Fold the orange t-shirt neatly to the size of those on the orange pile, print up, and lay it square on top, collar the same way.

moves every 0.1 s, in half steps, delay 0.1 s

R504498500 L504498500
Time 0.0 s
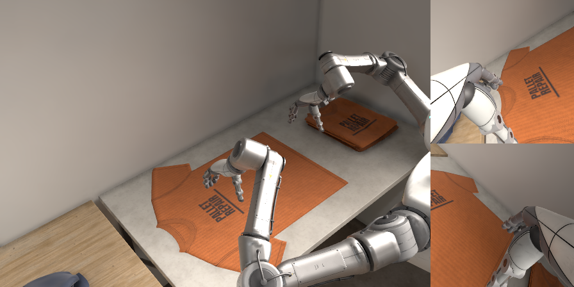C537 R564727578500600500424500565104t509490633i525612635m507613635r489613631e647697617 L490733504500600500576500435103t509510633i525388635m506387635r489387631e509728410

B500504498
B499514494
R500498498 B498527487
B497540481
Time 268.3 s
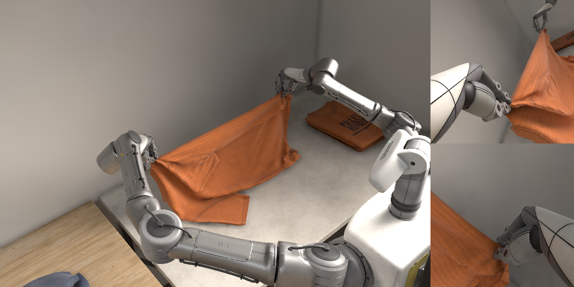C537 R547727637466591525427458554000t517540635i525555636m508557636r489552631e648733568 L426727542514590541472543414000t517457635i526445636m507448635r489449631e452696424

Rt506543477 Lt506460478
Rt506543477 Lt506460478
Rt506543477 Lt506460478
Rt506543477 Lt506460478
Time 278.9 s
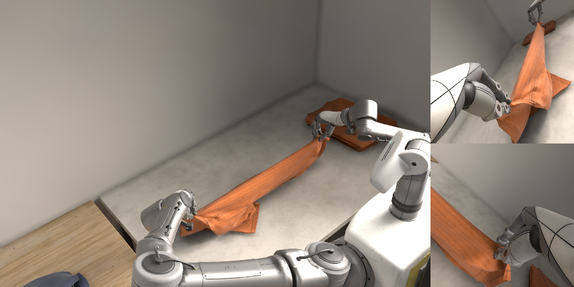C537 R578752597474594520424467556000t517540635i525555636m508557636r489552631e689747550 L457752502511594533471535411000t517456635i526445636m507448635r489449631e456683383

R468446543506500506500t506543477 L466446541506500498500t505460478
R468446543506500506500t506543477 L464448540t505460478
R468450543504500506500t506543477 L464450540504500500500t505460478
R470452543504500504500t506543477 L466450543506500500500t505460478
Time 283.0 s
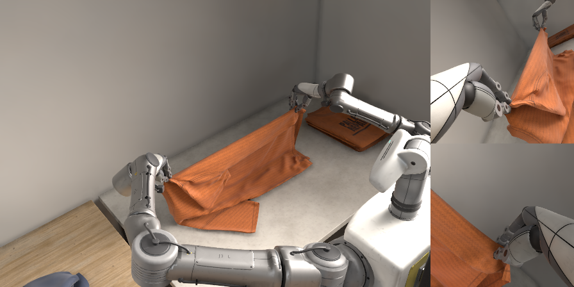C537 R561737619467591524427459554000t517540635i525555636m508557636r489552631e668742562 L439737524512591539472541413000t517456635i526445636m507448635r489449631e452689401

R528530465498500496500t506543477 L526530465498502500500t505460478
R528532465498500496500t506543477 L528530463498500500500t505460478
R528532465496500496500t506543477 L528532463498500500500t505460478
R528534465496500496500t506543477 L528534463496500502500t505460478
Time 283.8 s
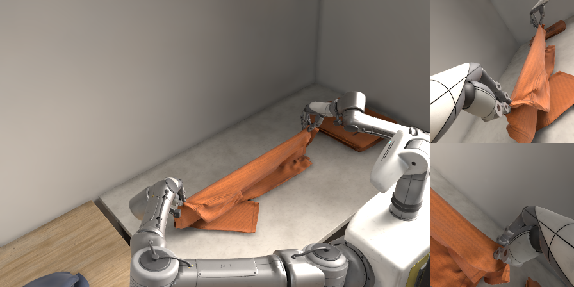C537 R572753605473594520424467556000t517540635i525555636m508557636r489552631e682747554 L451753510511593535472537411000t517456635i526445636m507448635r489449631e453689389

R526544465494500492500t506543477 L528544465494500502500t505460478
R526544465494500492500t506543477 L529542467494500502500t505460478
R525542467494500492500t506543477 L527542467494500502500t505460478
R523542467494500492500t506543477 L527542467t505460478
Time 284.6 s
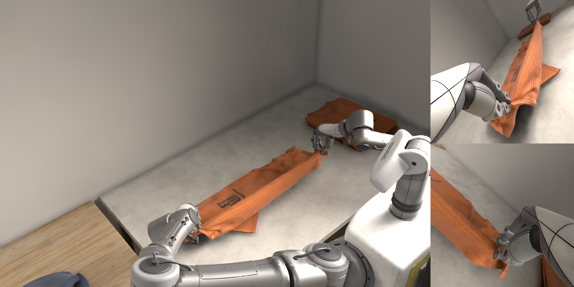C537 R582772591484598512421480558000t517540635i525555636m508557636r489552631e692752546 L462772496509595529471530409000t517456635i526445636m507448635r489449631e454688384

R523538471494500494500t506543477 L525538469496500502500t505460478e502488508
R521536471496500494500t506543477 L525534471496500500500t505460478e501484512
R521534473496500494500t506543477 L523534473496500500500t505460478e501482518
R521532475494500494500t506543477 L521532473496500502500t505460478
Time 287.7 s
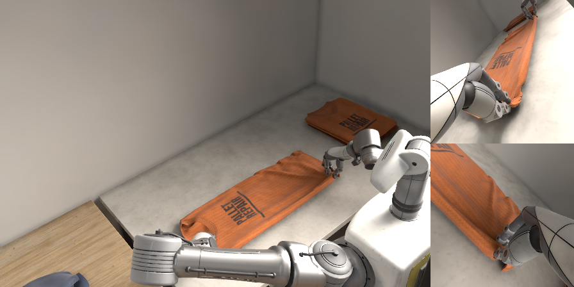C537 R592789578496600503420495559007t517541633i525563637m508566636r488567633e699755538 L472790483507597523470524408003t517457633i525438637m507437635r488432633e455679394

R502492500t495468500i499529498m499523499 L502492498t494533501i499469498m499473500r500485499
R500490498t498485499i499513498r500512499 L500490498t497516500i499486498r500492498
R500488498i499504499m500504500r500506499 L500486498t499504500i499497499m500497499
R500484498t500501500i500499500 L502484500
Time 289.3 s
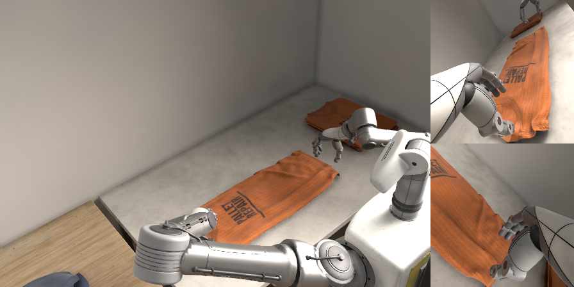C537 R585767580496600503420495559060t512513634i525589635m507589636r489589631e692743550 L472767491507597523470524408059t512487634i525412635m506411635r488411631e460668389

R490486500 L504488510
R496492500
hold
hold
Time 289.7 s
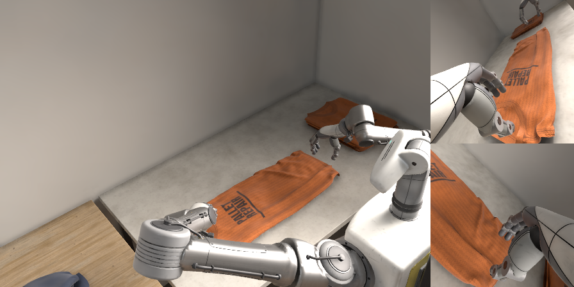C537 R583765580496600503420495559060t512513634i525589635m507589636r489589631e690743551 L472765492507597523470524408059t512487634i525412635m506411635r488411631e460667390

L500498498 B500499501
B498494507
B495486518
B491476531
B488466542
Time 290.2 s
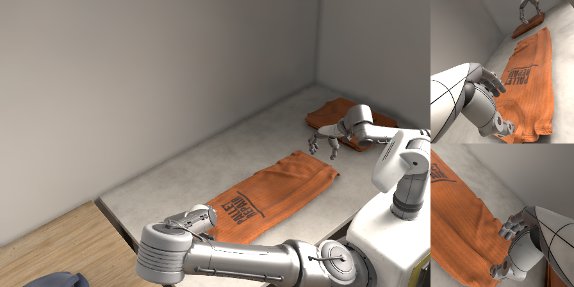C537 R581765580496600503418495556060t512513634i525589635m507589636r489589631e689743557 L472766489507597523473524407059t512487634i525412635m506411635r488411631e467667385

B486456552
B484449562
B483443570
B482439575
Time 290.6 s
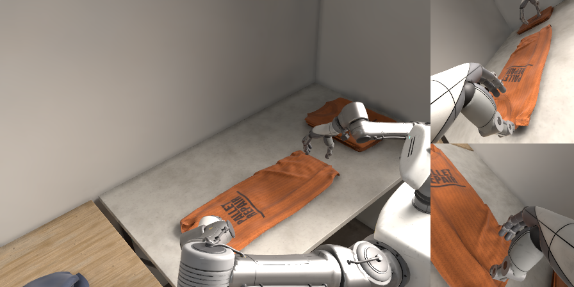C537 R575765582495600502410495542060t512513634i525589635m507589636r489589631e685743577 L483765474503597524489524404059t512487634i525412635m506411635r488411631e496667369

B481436578
B481436579
B481436579
B482437577
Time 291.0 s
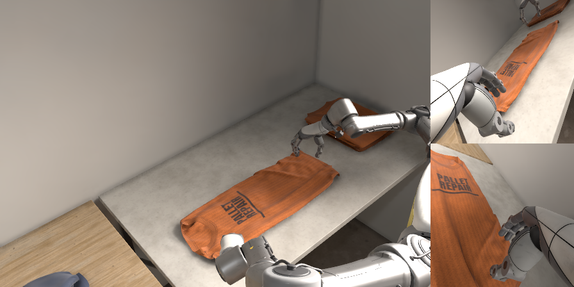C537 R565765582495600501402495521060t512513634i525589635m507589636r489589631e672743602 L500765455497597524511524404059t512487634i525412635m506411635r488411631e537667357

B482441572
B484447565
B486454556
B488462546
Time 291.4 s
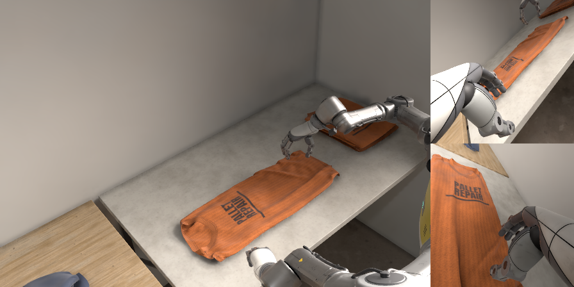C537 R556765580495600500400495500060t512513634i525589635m507589636r489589631e658743621 L518765443492597523530524408059t512487634i525412635m506411635r488411631e572667354

B490472536
B493481524
B497491511
hold
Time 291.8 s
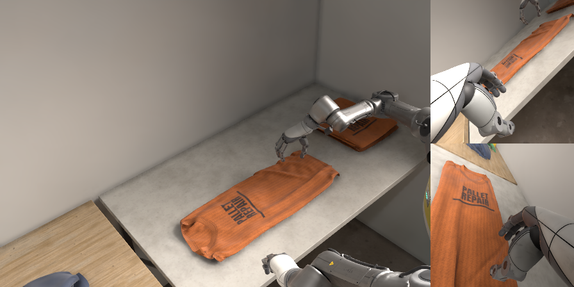C537 R552765579495600499401495491060t512513634i525589635m507589636r489589631e651743628 L527765439490597522539524411059t512487634i525412635m506411635r488411631e587668354

hold
hold
hold
hold
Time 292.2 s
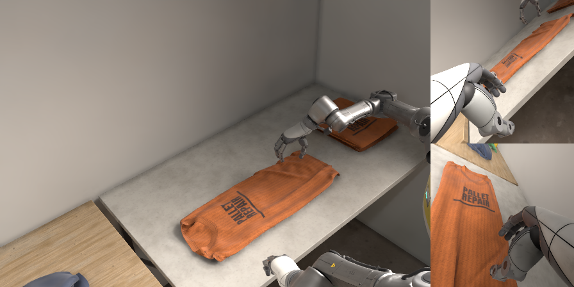C537 R552765578495600499401495491060t512513634i525589635m507589636r489589631e652743627 L527765438490597522539524411059t512487634i525412635m506411635r488411631e586667354

hold
hold
hold
hold
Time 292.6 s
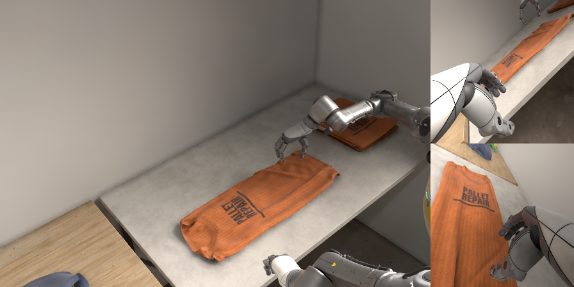C537 R552765579495600499401495491060t512513634i525589635m507589636r489589631e652743628 L527765439490597522539524411059t512487634i525412635m506411635r488411631e586667355

L504498502498500498500
L504500508496500494500
L501504514495500488500
L501508520491498482500e471502525
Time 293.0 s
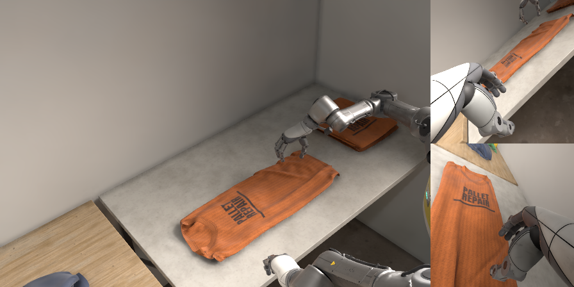C537 R552765579495600499401495491060t512513634i525589635m507589636r489589631e652743628 L527766440494598520540521411059t512487634i525412635m506411635r488411631e584667357

L501510528487496477500e462498536
L501510534483494475500e456496548
L500512540477492471500e450498556
L500514546473488471500e445502564
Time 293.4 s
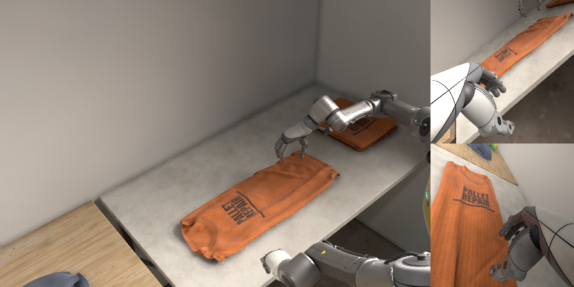C537 R552765579495600499401495491060t512513634i525589635m507589636r489589631e652743628 L528768445510599510545504411059t512487634i525412635m506411635r488411631e576666366

L496514552469482473500e443502574
L494514558467476475500e440508584
L493516566463470478500e440514592
L491516574463464484500e442520600
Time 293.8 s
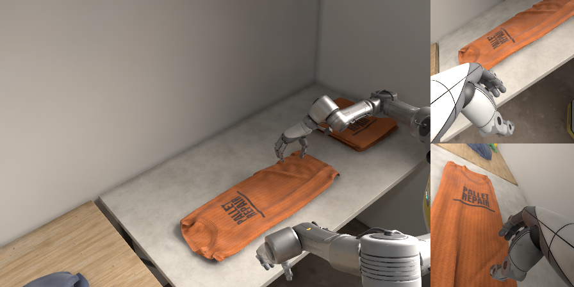C537 R552765579495600499401495491060t512513634i525589635m507589636r489589631e652743628 L527771456531595490555474421059t512487634i525412635m506411635r488411631e564667383

L488514582462460492500e445524606
L488514592464454500500e451530610
L492514600468450509500e455540612
L493510606473448517500e463544613
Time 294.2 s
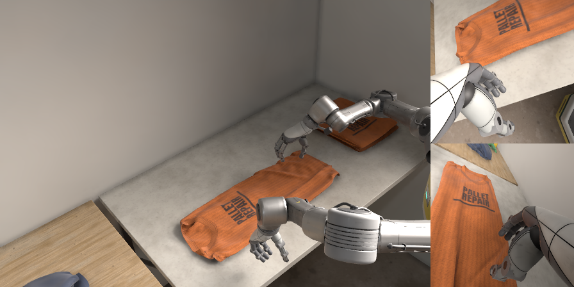C537 R552765579495600499401495491060t512513634i525589635m507589636r489589631e652743628 L525775474541588476573452451059t512487634i525412635m506411635r488411631e553673405

L497508610481446523500e471546613
L501506614487444529500e479550611
L507502614493444534500e485556607
L511498611500444536500e494554602
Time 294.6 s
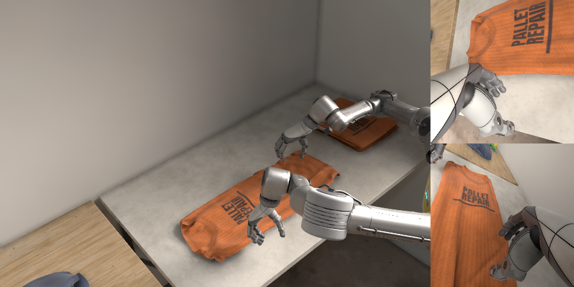C537 R552765579495600499401495491060t512513634i525589635m507589636r489589631e652743628 L523777498535591479592463491059t512487634i525412635m506411635r488411631e548683428

L516494605506448536500e500556596
L520490597511450534500e506552590
L522488587513454533500e510550583
L523486575515458531500e513546573
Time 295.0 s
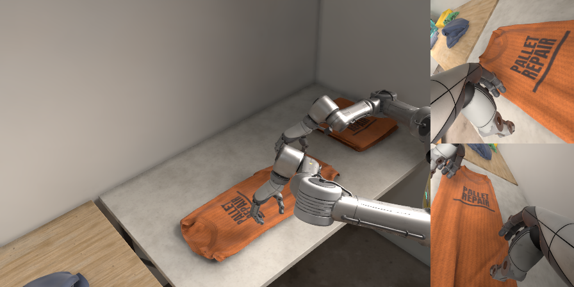C537 R552765579495600499401495491060t512513634i525589635m507589636r489589631e651743628 L526775521516598494595486527059t512487634i525412635m506411635r488411631e549693447

L523486563517464527500e513542561
L522486553515468523500e516538555
L520488541513474519500e514532545
L517488531511482515500e511522530
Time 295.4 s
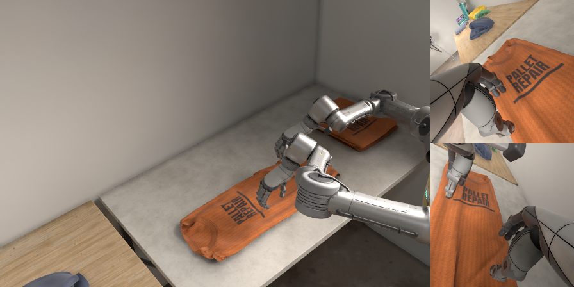C537 R552765579495600499401495491060t512513634i525589635m507589636r489589631e651743628 L529773535498600506587499550059t512487634i525412635m506411635r488411631e552701458

L513490519508488510500e509514524
L508494508504492506500e505510512
hold
hold
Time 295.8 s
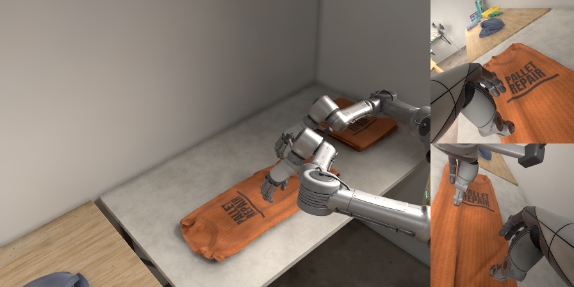C537 R552765579495600499401495491060t512513634i525589635m507589636r489589631e651743627 L531771539491599510582502557059t512487634i525412635m506411635r488411631e553702461

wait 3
L502498496
hold
hold
R492498498500496500500 L500500496
R480500497498492500500 L500504496
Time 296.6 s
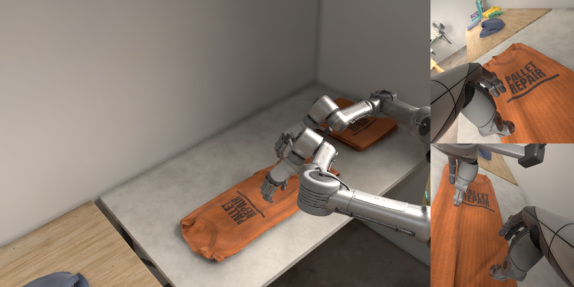C537 R552765579495600499401495491060t512513634i525588635m507589636r489589631e651743627 L531771538491599510582502557059t512487634i525412635m506411635r488411631e553702461

R470502497498490498500 L502506498
R468502497498488498500 L502506498
R466502497498486500500 L502506498
R464504496498486500500 L502506498
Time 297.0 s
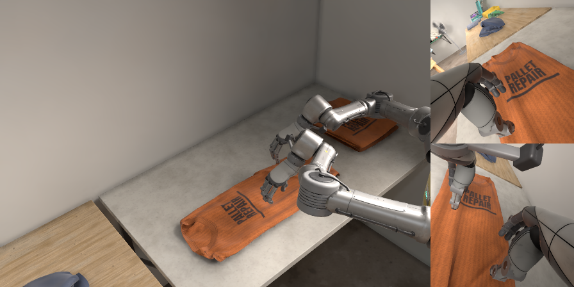C537 R546766578496600497402496483060t512513634i525588635m507589636r489589631e645743626 L531773538491599510582502557059t512487634i525412635m506411635r488411631e553703461

R460504496498486500500 L502508498
R458504494498484498500 L502508498
R458508492498484498500 L502508498
R458508490496482498500 L502508498
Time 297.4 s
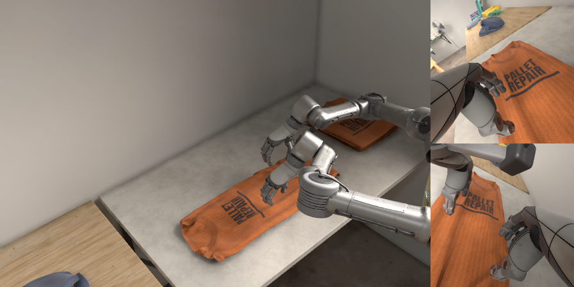C537 R537768578499600495404497472060t512513634i525588635m507589636r489589631e637744624 L531775538491599510582502557059t512487634i525412635m506411635r488411631e553705462

R459512486496482498500 L502510496
R459512484496482500500 L502510496
R461514482498482500500 L502510498
R465516480498482500500 L502510498
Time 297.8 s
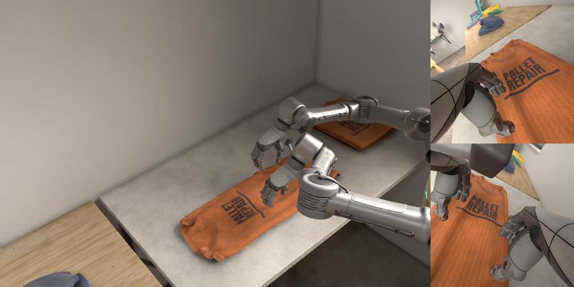C537 R528771575501600492409498459060t512513634i525588635m507589636r489589631e628745620 L531778538491599510582502557059t512487634i525412635m506411635r488411631e553706462

R467518479498482498500 L502510498
R467520477496482498500 L502510498
R469518477496484498500 L500508498
R473520475498484500500 L500508498
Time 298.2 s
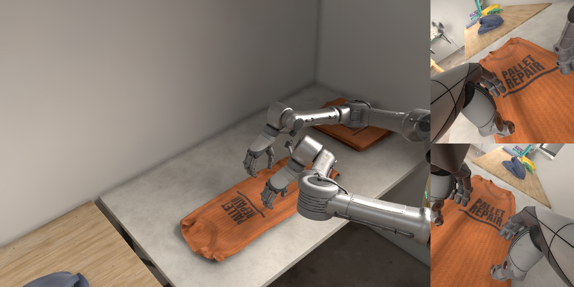C537 R520775571504599490415498447060t512513634i525588635m507589636r489589631e619746615 L531780538491599510582502557059t512487634i525412635m506411635r488411631e553708462

R477520475498484500500 L502506498
R479518475498486500500 L502506496
R481518477498488498500 L502506496
R483518477498488498500 L502506498
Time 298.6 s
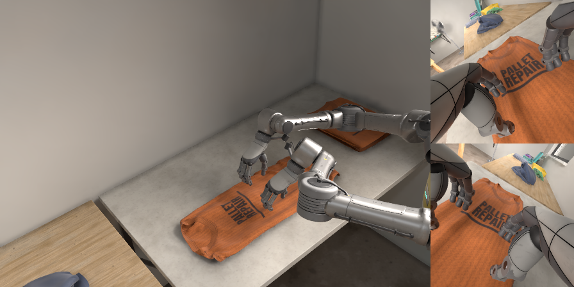C537 R515780566506599489421498438060t512513634i525588635m507589636r489589631e613748610 L531782538491599510582502557059t512487634i525412635m506411635r488411631e553709462

R485514479498490500500 L502506498
R487510481500490500500 L502504498
R492504490 L502502496
hold
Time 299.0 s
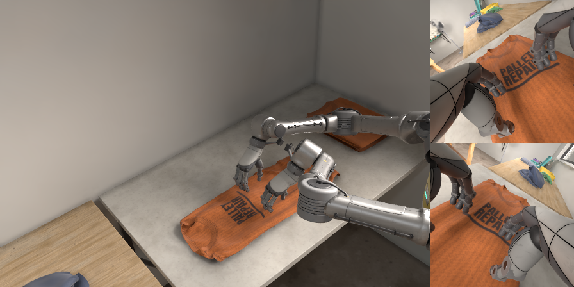C537 R512783562508599489427499432060t512513634i525588635m507589636r489589631e608748607 L531783538491599510582502557059t512487634i525412635m506411635r488411631e554710462

hold
R504498498
R502500498
R502504498 L502502498
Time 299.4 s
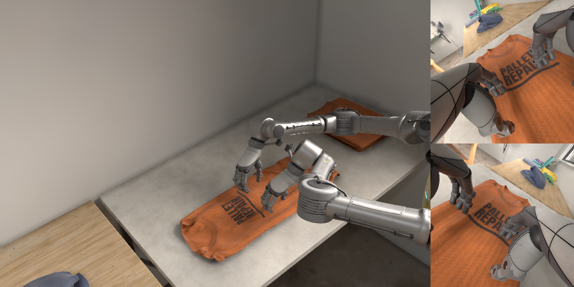C537 R512783562508599489426499432060t512513634i525588635m507589636r489589631e609748607 L531784538491599510582502557059t512487634i525412635m506411635r488411631e553710462

R502508498 L502508498
R504514498 L502514498
R504516500 L502516500
R502518500 L504518500
